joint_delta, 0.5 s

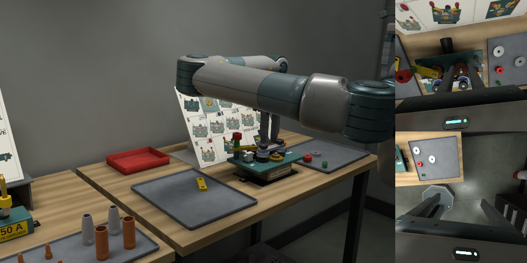R joints 124 63 -88 118 -60 110 -119, 433 -350 321, 0 0 -100, 0 -100 0, 128. L joints 95 30 -92 110 -86 89 -88, 550 100 92, 0 0 -100, 21 -98 0, 40. Torso joints 627. Base. Camera -433 881 499, 85 -44 -29, -46 -89 1

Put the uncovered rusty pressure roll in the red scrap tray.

L531498522491538527495461 B500500500
